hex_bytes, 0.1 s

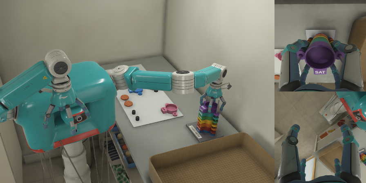R -237 612 784, 0 100 0, 88 0 47, 126, tips 0 -73 123, 72 0 123, 0 72 123, -72 0 123. L 401 896 1262, 0 100 1, 90 0 -43, 86, tips 0 50 123, 49 0 123, 0 -50 123, -50 0 123. Base. Camera 1925, 0 54 84, 100 0 0

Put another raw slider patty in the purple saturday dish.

8008008008008008000008008008008008008008008008008008008008017FF74C8008008004ED800800800800800800800800800800800800800800800
